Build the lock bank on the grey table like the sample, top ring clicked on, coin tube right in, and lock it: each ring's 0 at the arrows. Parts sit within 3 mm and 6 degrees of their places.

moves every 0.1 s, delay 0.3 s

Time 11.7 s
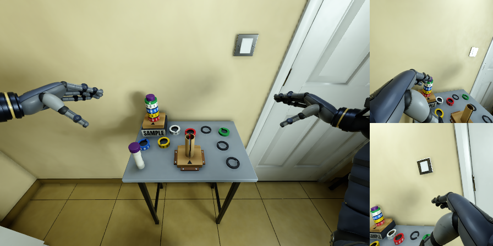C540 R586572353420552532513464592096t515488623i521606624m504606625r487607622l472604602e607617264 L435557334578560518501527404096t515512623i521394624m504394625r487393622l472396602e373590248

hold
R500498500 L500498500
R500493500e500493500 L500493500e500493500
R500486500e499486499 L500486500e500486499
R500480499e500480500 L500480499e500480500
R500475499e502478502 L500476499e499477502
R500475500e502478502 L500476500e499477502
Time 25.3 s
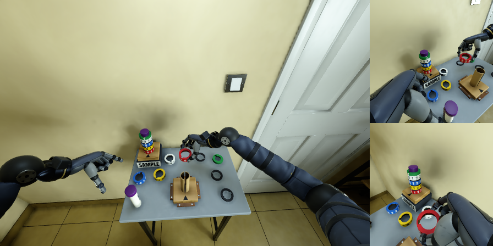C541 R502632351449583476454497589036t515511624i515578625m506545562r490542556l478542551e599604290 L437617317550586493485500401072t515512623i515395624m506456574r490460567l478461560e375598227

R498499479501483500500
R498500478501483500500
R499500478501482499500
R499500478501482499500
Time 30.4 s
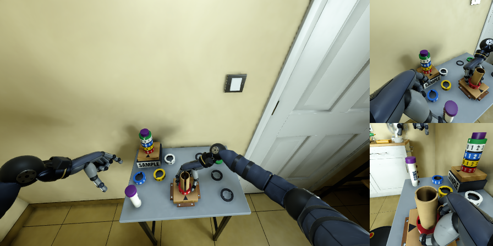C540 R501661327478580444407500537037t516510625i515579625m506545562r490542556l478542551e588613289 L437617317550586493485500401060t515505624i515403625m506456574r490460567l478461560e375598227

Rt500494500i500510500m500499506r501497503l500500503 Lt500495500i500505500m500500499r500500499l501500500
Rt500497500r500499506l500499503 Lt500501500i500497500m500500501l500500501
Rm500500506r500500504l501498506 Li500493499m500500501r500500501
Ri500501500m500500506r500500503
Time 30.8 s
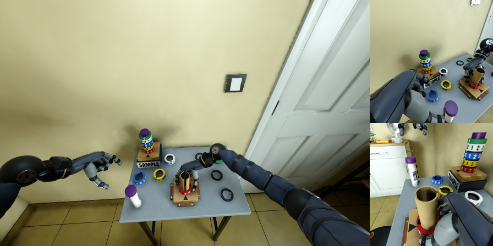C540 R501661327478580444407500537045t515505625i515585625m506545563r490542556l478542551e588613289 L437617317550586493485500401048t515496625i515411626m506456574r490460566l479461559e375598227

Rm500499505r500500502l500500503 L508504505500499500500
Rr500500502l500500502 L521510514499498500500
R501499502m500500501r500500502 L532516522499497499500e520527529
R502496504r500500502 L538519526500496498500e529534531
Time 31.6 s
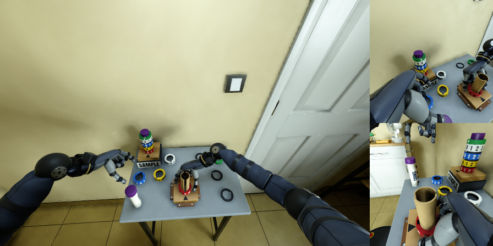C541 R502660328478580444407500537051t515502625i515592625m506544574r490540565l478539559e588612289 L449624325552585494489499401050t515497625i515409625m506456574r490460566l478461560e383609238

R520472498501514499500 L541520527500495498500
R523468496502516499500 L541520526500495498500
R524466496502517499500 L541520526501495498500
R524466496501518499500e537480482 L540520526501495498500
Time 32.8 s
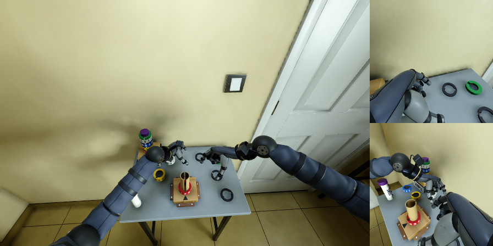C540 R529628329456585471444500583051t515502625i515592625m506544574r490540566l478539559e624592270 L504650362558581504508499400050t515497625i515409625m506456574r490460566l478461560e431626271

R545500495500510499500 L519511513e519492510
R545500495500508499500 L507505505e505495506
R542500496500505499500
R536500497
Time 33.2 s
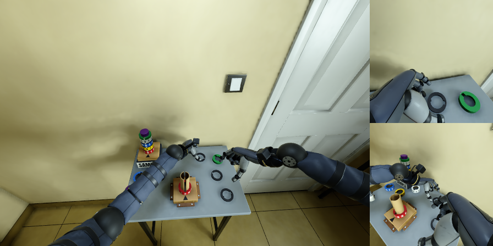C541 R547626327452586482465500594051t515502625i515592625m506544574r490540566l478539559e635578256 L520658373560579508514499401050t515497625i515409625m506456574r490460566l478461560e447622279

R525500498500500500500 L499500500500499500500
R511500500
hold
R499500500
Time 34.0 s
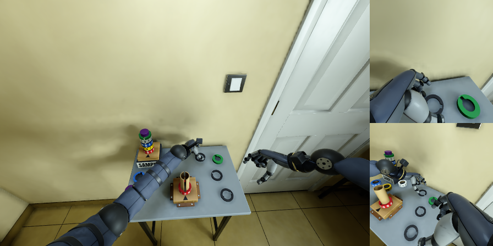C541 R568626326452587486473500596051t515502625i515592625m506544574r490540566l478539559e640558246 L522659374560579509516500401050t515497625i515409625m506456574r490460566l478461560e448621281

L501519500501500499500e496497503
L500520500
L499518499
L500513499
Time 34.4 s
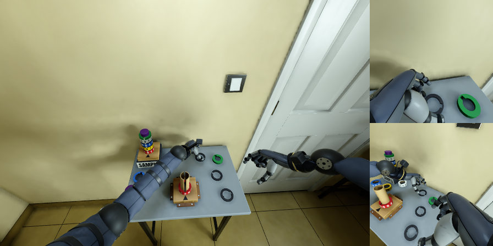C540 R568626326452587486473500596051t515502625i515592625m506544574r490540566l478539559e640558246 L522661374560579509516499401050t515497625i515409625m506456574r490460566l478461560e448621281

L500508500e499497504
Le497497504
L499503500
Lt497500499
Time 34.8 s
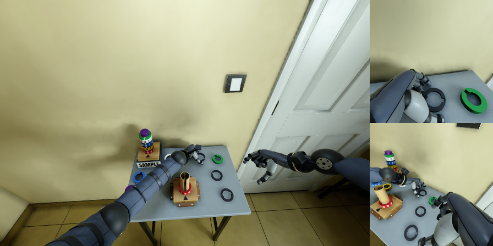C541 R568626326452587486473500596051t515502625i515592625m506544574r490540566l478539559e640558246 L523669374561579510516500401050t516497625i515409625m506456574r490460566l478461560e449621281

hold
Lt497496500i499506500
L499500500t498488500i500514500
L499498500t498486500
L500498500t499488500i500513500
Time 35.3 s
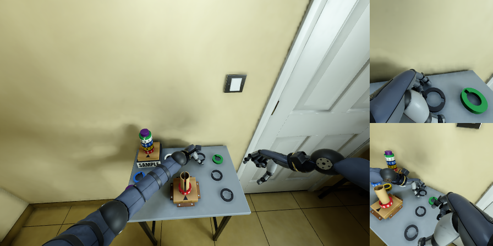C540 R568626326452587486473500596051t515502625i515592625m506544574r490540566l478539559e640558247 L523669375561578510516500401051t517498624i515409625m506456574r490460566l478461560e448620282

Lt500499500i500505500
Lt500497500i500505500m500500499r500500499l500500499
Lt500495500i500505500m500500497r500500497l501500497
Lt500492499i501507499m500500497
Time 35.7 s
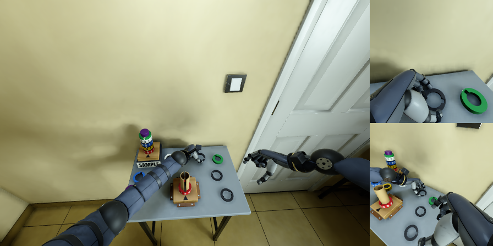C541 R568626326452587486473500596051t515502625i515592625m506544574r490540566l478539559e640558246 L523668374561579510516500401034t515488624i515422625m506456574r490460566l478461560e448620282

L499501500t500490499i501509499m500500497r500500497l501500497
Lt500490499i501509498m500500497r500500497
Lt499490499i500510498m500500497l500500498
Lt499489499i500511498m500500497r500499497l500499498
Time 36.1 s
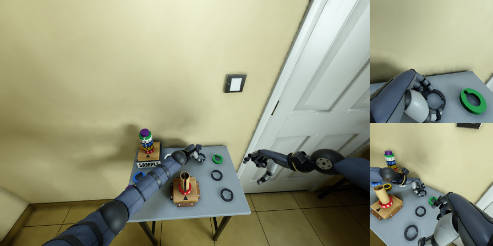C540 R568626326452587486473500596051t515502625i515592625m506544574r490540566l478539559e640558246 L523668374561579510516500401027t516483624i516427625m506456571r490460563l479461557e448620282

Lt500488498i501512498m500500497l500499498
Lt500486498i501513498m500500497r500499498l500499498
L500501500i501513497m500500497r499499498l500499498
L500500500
L500499500m500499498r500499498l500499498
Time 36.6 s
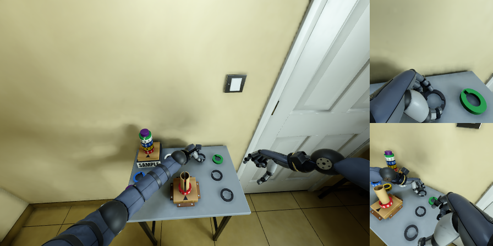C540 R568626326452587486473500596051t515502625i515592625m506544574r490540566l478539559e640558246 L523668374561578510516500401026t516483624i515428625m506456567r491459559l479460554e448620282

L499497500t500489498i501511498r500499498
L499494500t500493499i501506499
L500490500t500495499i501505499m500500501r500499500
L500486499500501500500l500500501
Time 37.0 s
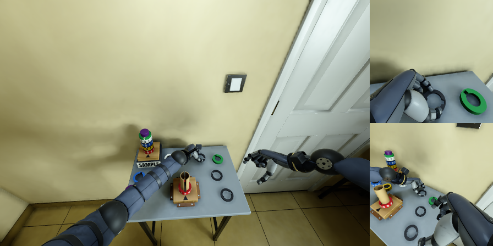C541 R568626326452587486473500596051t515502625i515592625m506544574r490540566l478539559e640558246 L523668374561579510516500401026t516483624i515428625m506456564r490458557l478459552e448620282

L497479495500507501500r500500501
L495473490500513502500t499494499m500500501
L493468486501516502500t500492499i501507499
L492464484501518502500t500491499i500508498m500500499
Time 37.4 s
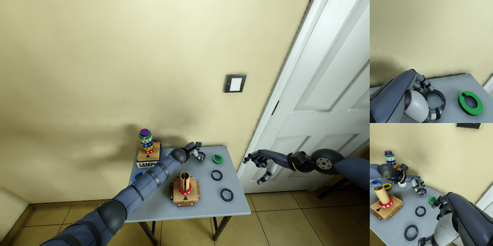C540 R568626326452587486473500596051t515502625i515592625m506544574r490540566l478539559e640558246 L522663374561579509514500401027t516483624i516428625m506455564r490457557l478458551e446620282

L493463482501519502500t501489499i501510498r499499499l500500499
L493464482501520502500t501488499i501511498
L492466481502520502500t501486498i502513498e474480511
L492468480502519501500i501513497
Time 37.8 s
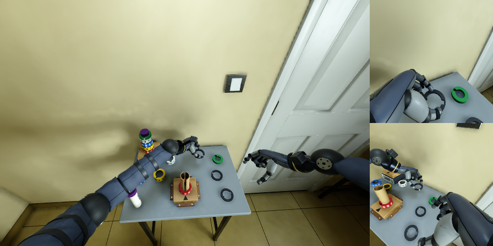C540 R568626326452587486473500596051t515502625i515592625m506544574r490540566l478539559e640558246 L519648367559581495489502401027t515483624i515428625m506455564r490458557l478458552e434615286

L490474477501519501500
L489480474501519502500
L488486471502519501500
L487492467502520501500
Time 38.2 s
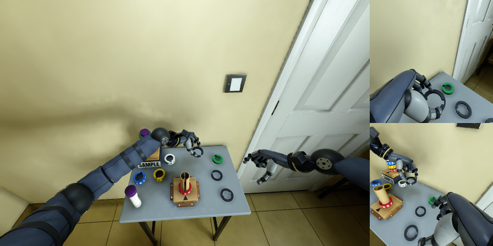C541 R568626326452587486473500596051t515502625i515592625m506544574r490540566l478539559e640558246 L516634358553583482462504408026t515483625i516428625m506455563r489457556l478458551e423608290

L485496465502520501500
L484499464502519501500
L485501463502519500500
L486502465502518500500
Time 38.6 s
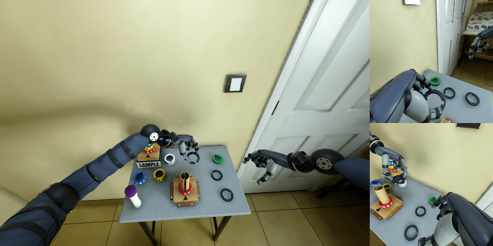C541 R568626326452587486473500596051t515502625i515592625m506544574r490540566l478539559e640558246 L510629344544585470437506423026t515483625i515428625m506455563r489457556l478458551e414604289

L489504473501516500500
L493507482501512500500
L497505492500507500500t500489498i501511498r500500499
L499502498t500493499i501506499
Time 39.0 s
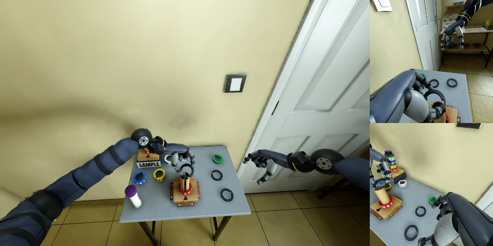C540 R568626326452587486473500596051t515502625i515592625m506544574r490540566l478539559e640558246 L503629328534587463418508443026t515483625i515428625m506455563r489457556l478458551e407604284

L500500500t500495499i500505499r500500501
Lm500500501l501500501
hold
L500500502500499500500i501505499r500501501
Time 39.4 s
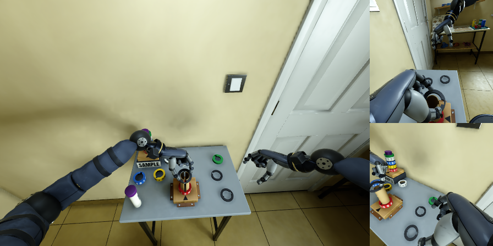C541 R568626326452587486473500596051t515502625i515592625m506544574r490540566l478539559e640558246 L501631325531587461414508450026t515483624i515428625m506455563r490457556l478458551e406605283

L501500504501497500500
L501501503
L500503500t500493499i500506499
L499504500t501492499i501508499r500499499
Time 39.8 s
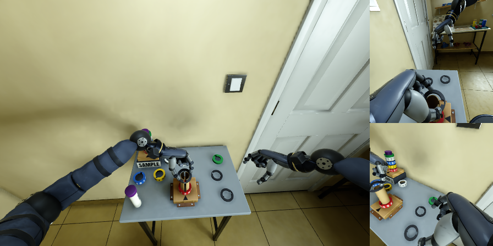C540 R568626326452587486473500596051t515502625i515592625m506544574r490540566l478539559e640558246 L502631326531587461414508449027t515483624i515428625m506455564r490458557l478458552e406605283

L499503501t500490499i501509499m500500499
L500502501t500489499i501511498l500500499
L500502502t500493499i500506498r500500499
L500502502497500500500t500495499i500505499
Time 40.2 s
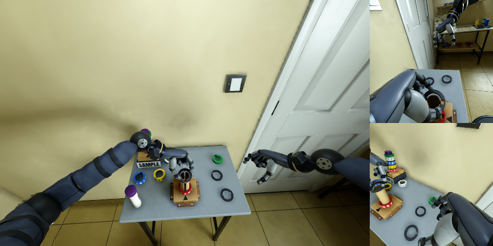C540 R568626326452587486473500596051t515502625i515592625m506544574r490540566l478539559e640558246 L502632326532587462415508448026t515483624i515428625m506455564r490457557l478458552e406605282

L500502502494500500500i501505499m500500501r500500501l501500501
L500502502492500500500
L500502502492500499500
L500502502493500499500t501493499i501507499
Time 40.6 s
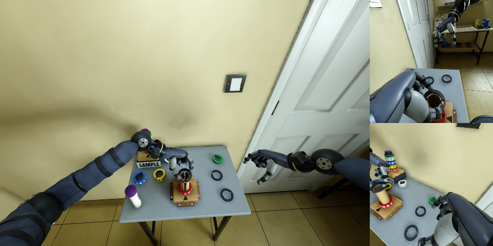C540 R568626326452587486473500596051t515502625i515592625m506544574r490540566l478539559e640558246 L502633327532586459415507448026t515483624i515428625m506455563r490457556l478458551e406606283

L500502501493500500500t501492499i501508499r500500499
L499501501496500500500t501490499i501510498m500500499l500500499
Lt501489499i501511498
Lt500493499i500506499r500500499
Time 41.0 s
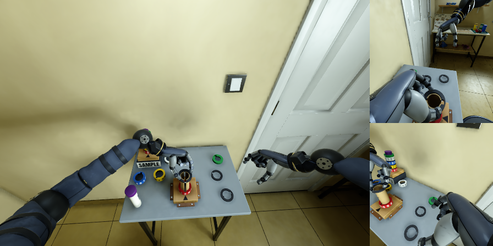C541 R568626326452587486473500596051t515502625i515592625m506544574r490540566l478539559e640558246 L502634327532580449415501448026t515483624i516428625m506455564r490457558l479458552e409606284

Lt500495499i500505499
L500501499m500500501r500500501l500500501
L500506499
L500512500501500501500
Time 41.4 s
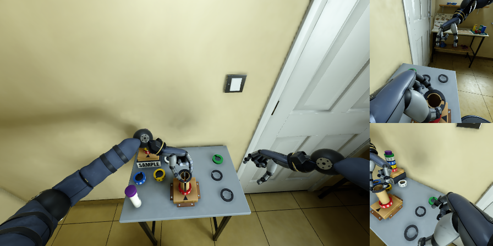C540 R568626326452587486473500596051t515502625i515592625m506544574r490540566l478539559e640558246 L502634327532579448415500448026t515483624i515428625m506455563r490457557l478458551e410606285

L500519500e501503498
L500524500t500494500i501507499
L500527500t500492499i501508498r500500499
L500527500t501490499i501510498m500500499l501500499
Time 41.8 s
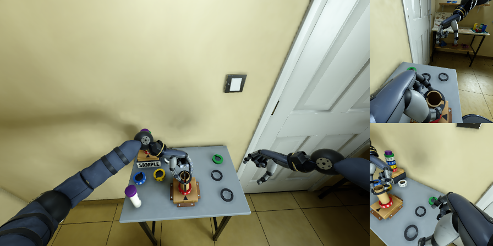C540 R568626326452587486473500596051t515502625i515592625m506544574r490540566l478539559e640558246 L502638327532580448415500448026t515483624i515427625m506455564r490457558l478458552e410607284

L500527500t500495499i500505499
L500525499t500494499
L500517499t500495499m500500501l500500501
L500508500t501493499i501506499
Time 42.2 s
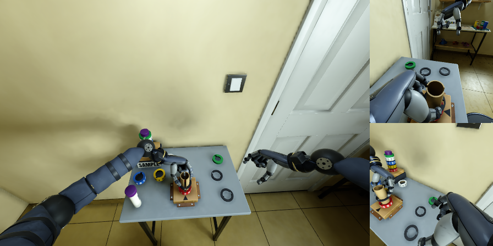C541 R568626326452587486473500596051t515502625i515592625m506544574r490540566l478539559e640558246 L502650327532579448415500448026t515483624i515428625m506455564r490457557l478459552e412610282

Lt500492499i501508499
Lt500490499i501509499m500500499l500500499
L499500500t500489499i501511498r500500499
Lt500490499i501509498
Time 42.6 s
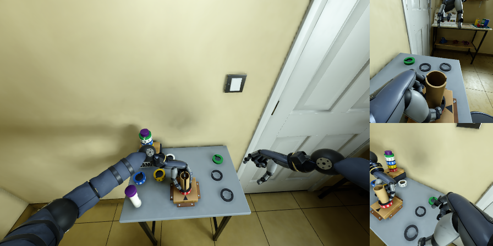C541 R568626326452587486473500596051t515502625i515592625m506544574r490540566l478539559e640558246 L502656327532579448415500448026t515483624i515428625m506455564r490457557l478459552e414613281

Lt500495499i500505499
Lm500500501r500500501l501500501
Rt500502500i500497500 Lt500497499i500503499
Rt500507500i500493500m500500498r500500498l501500498 Lt500504500i500494500m500501505r500502503l501502502
Rt500500499i500501500m500500501r500500501l501500500 Lt500513500i500484500m500500506r500502506l500501504
Rt500498500i500503500m500500501r500500501 Lt500515500i500482500m500500506r500501504l500502507
Lt500512500i500487500m500500506r500500503
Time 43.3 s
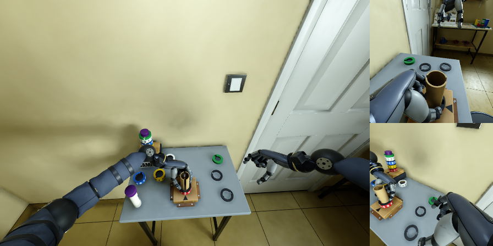C540 R568626326452587486473500596049t515503625i515590625m506544574r490540566l478539559e640558246 L501656327532580448415500448026t515483624i515427625m506456564r490458557l479459552e414613281

Lt500505500i500495500r500500502
Lr500500502
Lm500500501r500500502
L500500500r500500502
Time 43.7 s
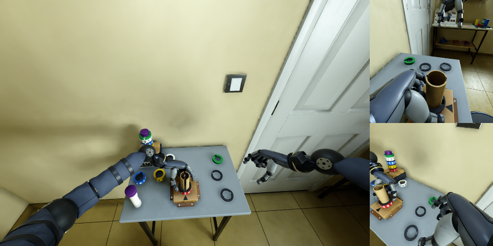C541 R568626326452587486473500596050t515503624i515591625m506544574r490540566l479539559e640558246 L501656327532580448415500448049t515496624i515409625m506456572r490459562l478461558e414613281

hold
L499498501r500500501
L498496503
R490500501500501500500 L497492506
R474501504500504501500 L495487508
R460500507500506501500 L491481507501497500500
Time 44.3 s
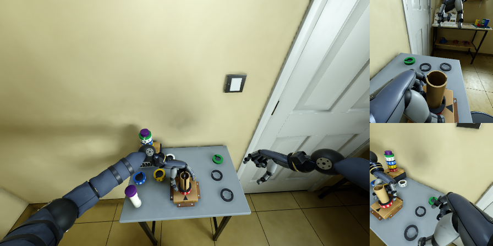C540 R568626326452587486473500596050t515502625i515591625m506544574r490540566l479539559e640558246 L501656327532580448415500448051t515498624i515408625m506456574r490460565l478461559e414612281

R453500509500506501500 L485475501501491501500
R450499510500507501500 L481470496501487501500
R449499510500508502500 L478465494502484501500
R450499510500508502500 L477463494502483502500e463482483
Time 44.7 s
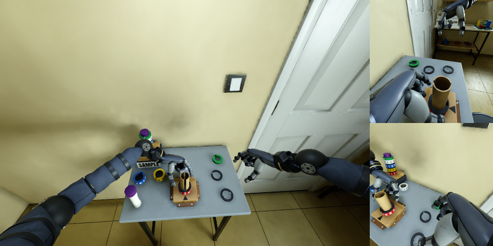C541 R558626327450586488478500597050t515503625i515591625m506544574r490540566l479539559e638567250 L499650330533580450416500446051t515498624i515408625m506456574r490460566l478461559e412610282

R450500509500508501500 L477464493501483502500e466480484
R450500509500508501500 L476466493501484501500
R450500510501507501500 L474470493501484501500
R450500509501507501500e453533529 L471476492501483502500
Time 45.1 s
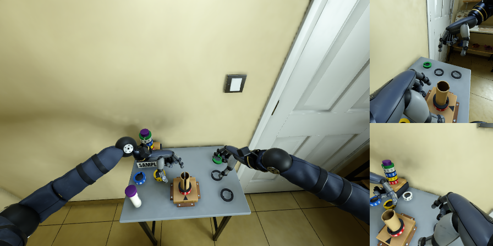C540 R533626333447584494490500599050t515503625i515591625m506544574r490540566l479539559e629591262 L489633328542583462433500426051t515498624i515408625m506456574r490460566l478461559e397605275

R450500509500508502500e450528528 L468482491501483502500
R449500509500508502500e447524524 L464488491500484502500
R449500509501507501500 L461493491500484502500
R451501509501507501500 L459497490500486502500
